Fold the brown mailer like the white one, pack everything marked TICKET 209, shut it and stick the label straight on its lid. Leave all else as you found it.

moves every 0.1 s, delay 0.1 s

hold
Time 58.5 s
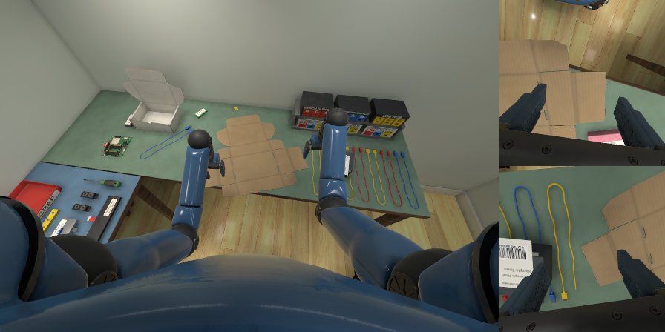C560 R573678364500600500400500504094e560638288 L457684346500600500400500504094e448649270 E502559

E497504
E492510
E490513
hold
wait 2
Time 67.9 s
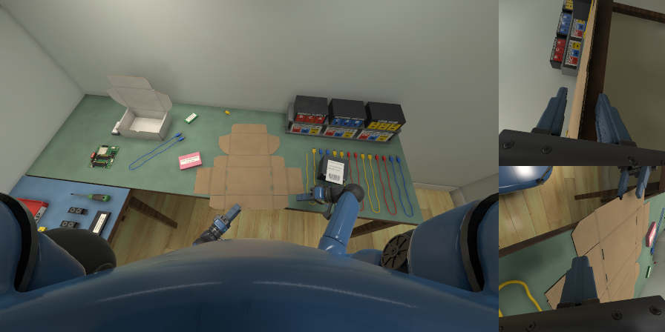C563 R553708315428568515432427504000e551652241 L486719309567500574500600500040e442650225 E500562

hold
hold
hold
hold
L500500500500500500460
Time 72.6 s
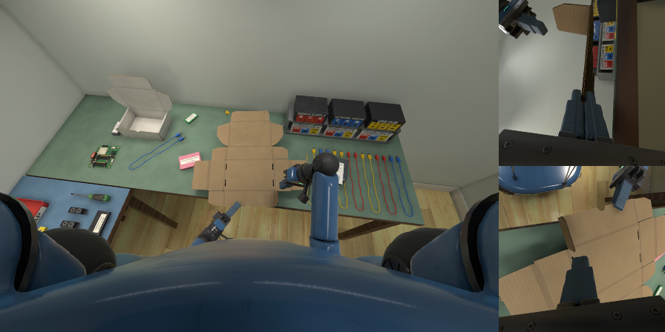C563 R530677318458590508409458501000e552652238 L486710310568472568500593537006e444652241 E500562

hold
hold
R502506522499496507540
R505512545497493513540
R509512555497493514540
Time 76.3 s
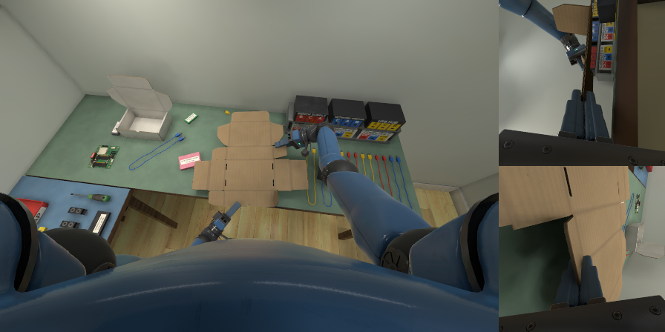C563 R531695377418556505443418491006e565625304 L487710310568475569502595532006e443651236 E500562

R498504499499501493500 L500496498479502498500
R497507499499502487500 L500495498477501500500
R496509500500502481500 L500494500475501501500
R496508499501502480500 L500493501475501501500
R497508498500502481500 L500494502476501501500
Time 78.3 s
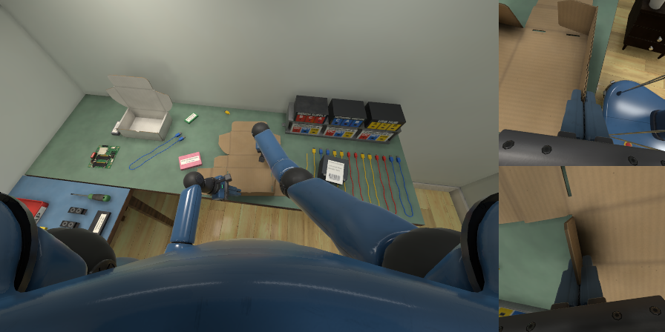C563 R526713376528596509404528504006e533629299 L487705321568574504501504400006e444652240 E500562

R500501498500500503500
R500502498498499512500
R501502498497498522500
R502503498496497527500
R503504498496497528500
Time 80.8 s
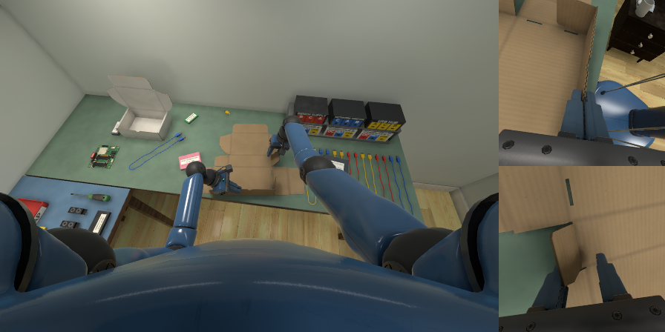C563 R529713375475596492403475500040e548624307 L487705323567574493500490400006e444652248 E500562

hold
R501500504504502500460
R502500507507503500500
R502500504505502500500
hold
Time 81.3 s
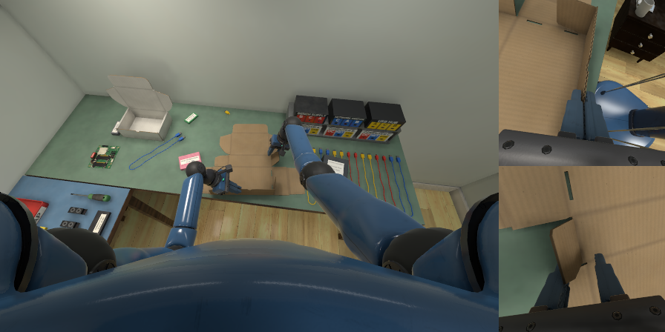C563 R529713377475597499403475501029e548627304 L487705323567573493500491400006e444652248 E500562

hold
hold
hold
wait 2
R499497499507500498507
R498494497515500496500
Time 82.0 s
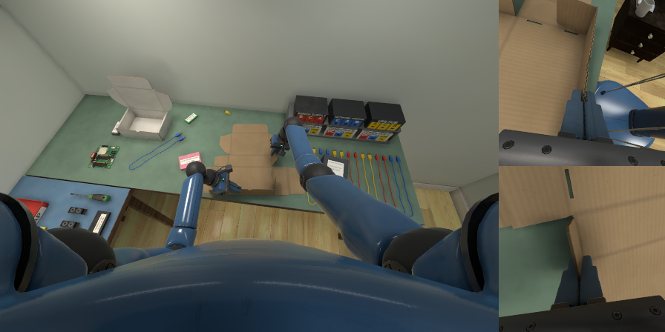C563 R529713378475597501403475501006e548628303 L487705323568573493500491400006e444652248 E500562

R498492494520501494500
R498491492523502494500 L500499499499501500500
R498491490525502494500
R498490489524502494500
R497491485523503494500
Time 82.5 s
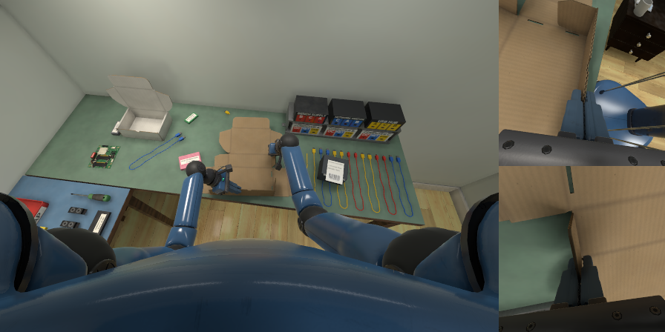C563 R529708374488591539401488496007e547645275 L487705323567574492499489401006e444652249 E500562

R497492480520503494500 L501500501
R497497474516502495500
R497502471513501498507
R498510469511500499500
R498514472510499500500
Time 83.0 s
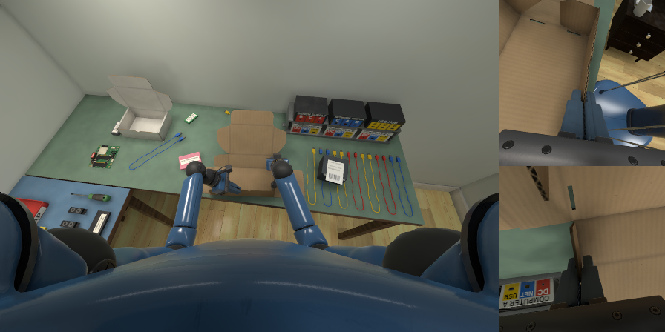C563 R528704363498573568400499498008e550651249 L487705323567573492500489401006e444652249 E500562

R499513483506499500500
R499510493
hold
hold
hold
hold
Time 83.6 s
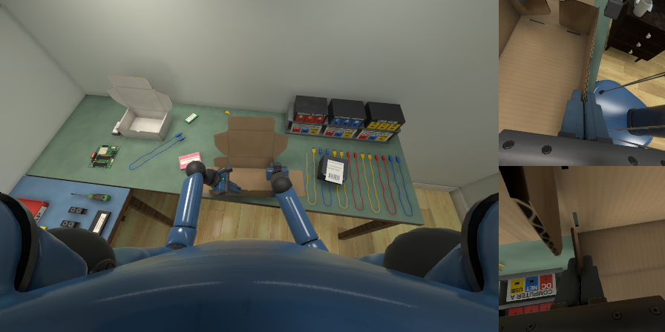C563 R528706358498567574400500498008e553652240 L487705323567573492499490401006e444652249 E500562

R500511493499500500500
R501513488500502500500
R501511489503501500500
R500507493506500499500
R500505495508500499500
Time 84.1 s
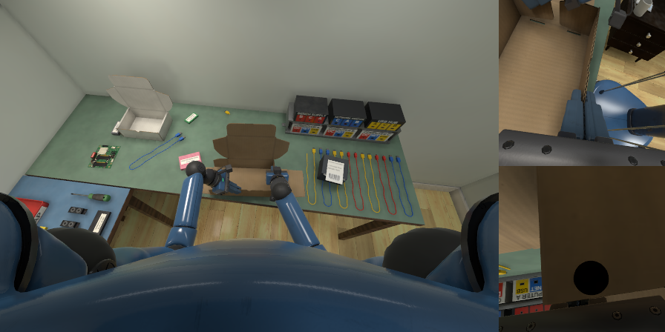C563 R528708354500563577400500500008e554651236 L487705323567573492499489401006e444652249 E500562

R500504497508500500500
R499503498505503500500
R498502499503507500500
R497502500502509500500
R496502500501509499500
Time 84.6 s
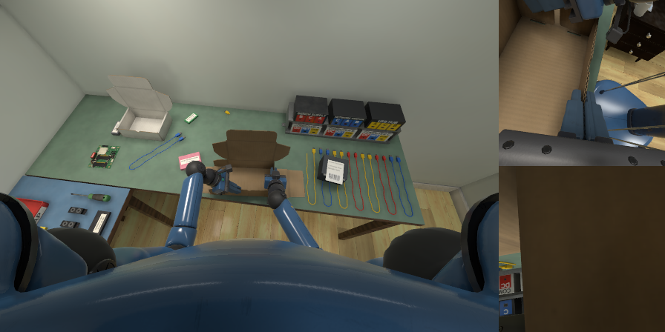C563 R528709352506554584400500508007e555651234 L486705323567574492499489401006e444652249 E500562

R497503500500507499500
R499504499
hold
hold
R499504500500500500490 L501499501500500499510
L501499501500500499509
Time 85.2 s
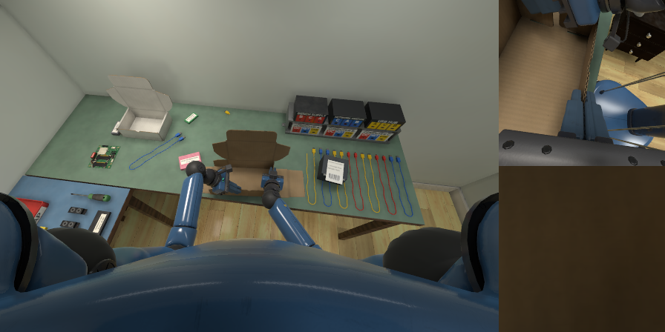C563 R527709353514554583401500516007e555652237 L487705323567573492499490401006e444652249 E500562

L501499501500500500500
hold
hold
hold
R500504500 L493494501
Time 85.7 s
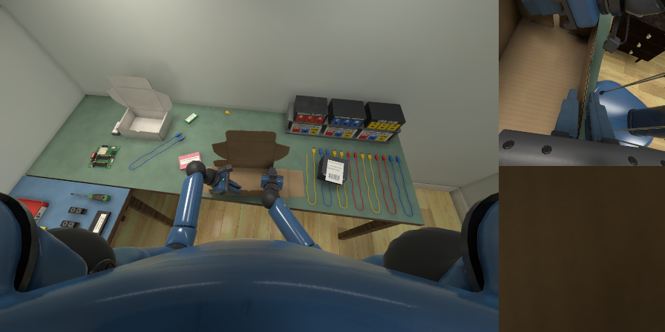C563 R527709353514554583401500517007e554652237 L487705323568573492500490401015e444652249 E500562

L482482502500501500500
L477478500504507503500
L479483496510518508500
L483491494515525511500
L486497494517528512500
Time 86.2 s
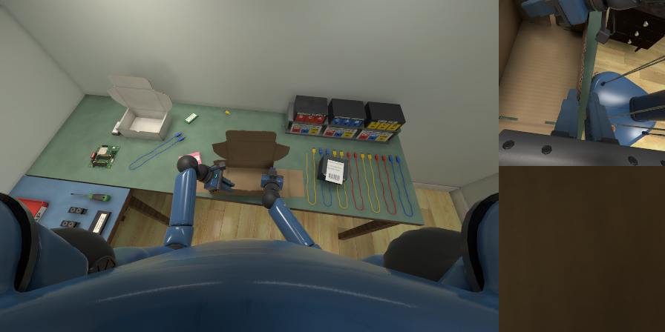C563 R527709353514554583401500517007e554652237 L478697323562578489487497401015e444652249 E500562

L487501494517529513500
L488502496517528514500
L487501497517527513500
L486501497517528513500
L486502497517528514500
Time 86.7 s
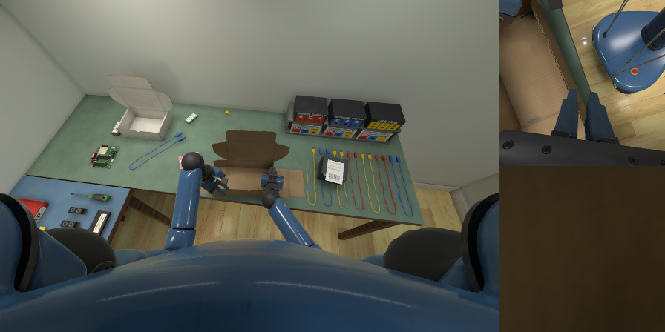C563 R527709353514554583401500517007e554652237 L471696320535593492437517425015e444652246 E500562

L485502497517527514500
L484505496518527513500
L482510495518527513500
L481518495517526514500
L481526496517526514500
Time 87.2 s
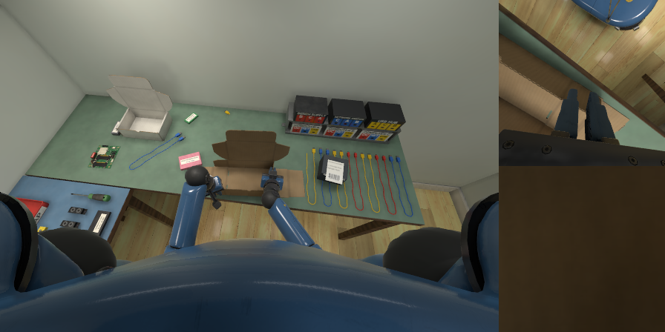C563 R527709353514554583401500517007e554652237 L462699318510599514404514474015e442651232 E500562

L487524506513524509500
L496515523505520501500
L503507534497521495500
L507503535492525492500
L514500532490527493500
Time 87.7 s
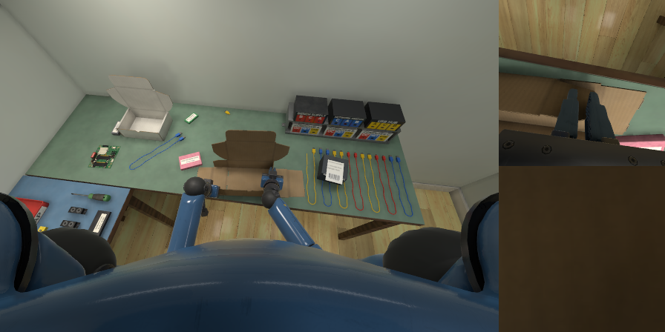C563 R527709353514554583401500516007e554652238 L457709325511596526402506520015e443651231 E500562

L523498527489527496500
L532498518491520502500
L537499508494509510500
L536500496497502515500
L532500486498500515500
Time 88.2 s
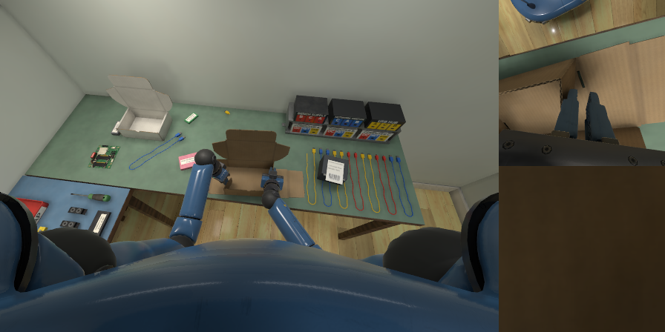C563 R527709352514554583401500516007e555652237 L471709336516599502417513554015e447651256 E500562

L522500485498500511500
L509500493
L496495504500500498500
L485485513501500493500
L480476516501500491500
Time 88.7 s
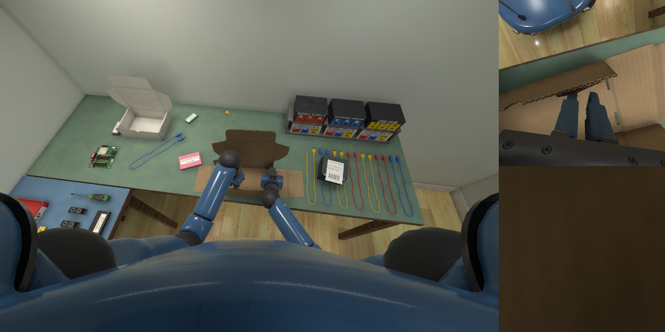C563 R527709353514554583401500516007e554652237 L480708332501600500416501554015e450650258 E500562

L478469514501500492500
L483474509501500495500
L493488504500500498500
hold
hold
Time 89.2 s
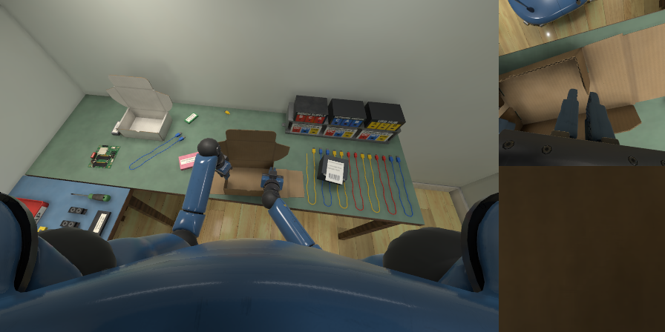C563 R527709353514554583401500516007e555652237 L471695338513599502416510554015e447650260 E500562

hold
hold
hold
L499501501
hold
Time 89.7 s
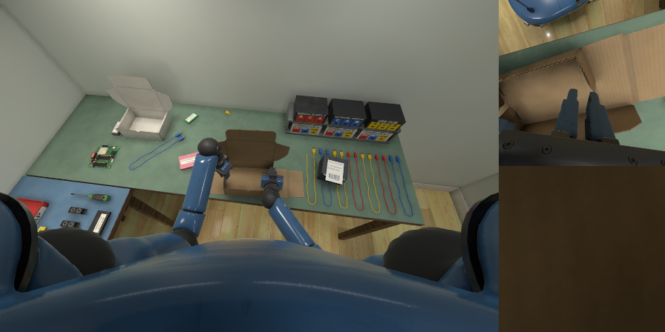C563 R527709353514554583401500516007e554652237 L471695338513599502416510554015e447650260 E500562

L500501501
hold
hold
L486503517510509496485
L473506533520519492500
L468507538524522491500
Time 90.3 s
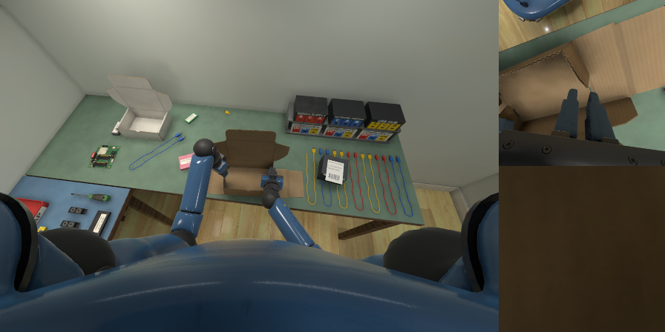C563 R527709353514554583401500516007e554652237 L467697343517598510423507563015e446650259 E500562

L468506538525522491500
L469505537525522491500
L470505537525522492500
L476509537524521492500
L485513534522519493500
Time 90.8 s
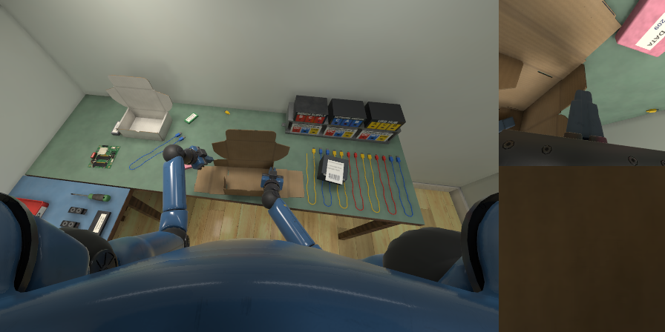C563 R527709353514554583401500516007e554652237 L451700363545581539455483588000e441650261 E500562

L506517521514512496500
L526519503504503498500
L527514481492492499500
L517507465482484498500
L514503464479479498500
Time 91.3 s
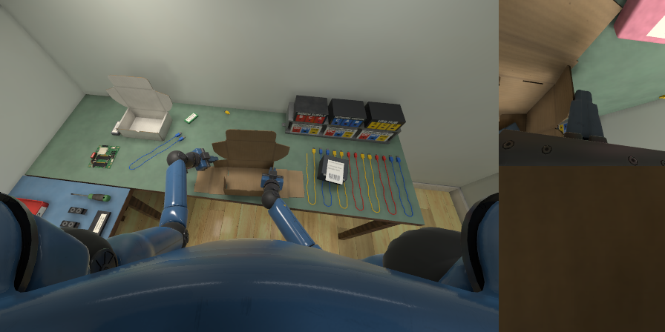C563 R527709352514554583401500516007e554652237 L457708364552575541459480589000e440649265 E500562

L516503472480475499500
L524503479485476502500
L531502484490478505500
L533500493494475504500
L532500503497471502500
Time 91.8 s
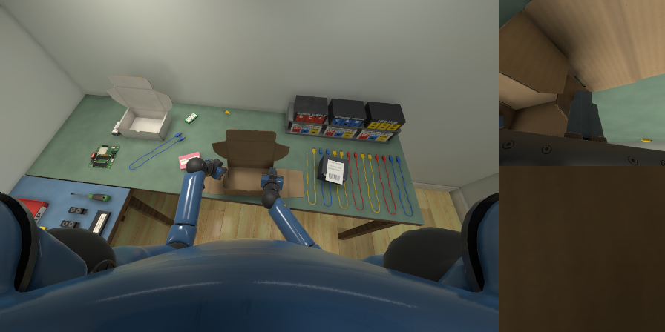C563 R527709353514554583401500516007e555652237 L470709351531587538423499564000e444651250 E500562

L528500513498469500500
L524500518498470500500
L514499513499481500500
L503497504500495499500
L490488491501510499500
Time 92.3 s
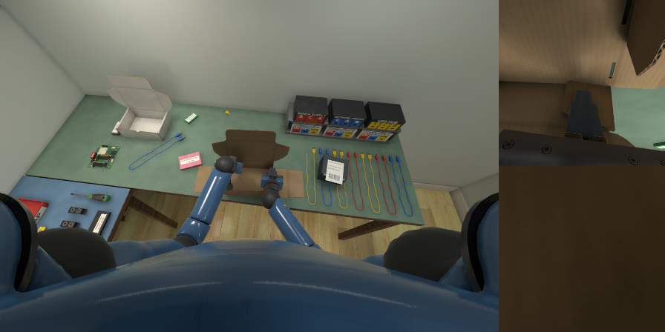C563 R527709352514554583401500516007e554652237 L482709356510588545403499524000e448651255 E500562

L481477482501519498500
L476472479500513495500
L476473480499502492500
L481483483497489488500
L487494485496479484500
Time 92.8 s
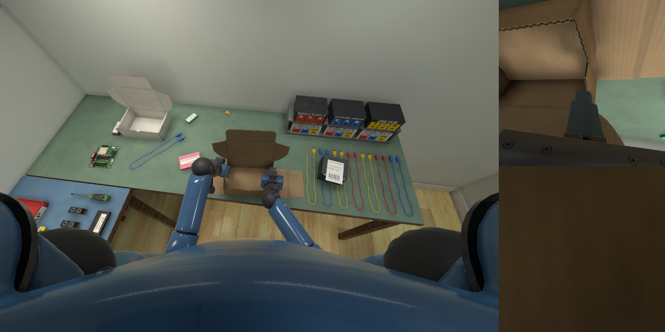C563 R527709353514554583401500516007e555652237 L471696347525586544408508538000e444652244 E500562

L489500486495475483500
L489502487495474483500
L489501488495474483500
L489501487495474484500
L489502487495474484500
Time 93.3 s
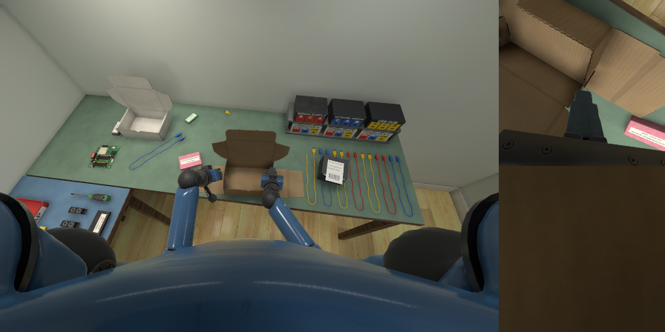C563 R527709353514554583401500516007e554652237 L465696339531581549409540490000e443651232 E500562

L489502487495474483500
L489501488496475483500
L488501488496474484500
L488502488495474484500
R500505500500500501500 L488502488495474484500
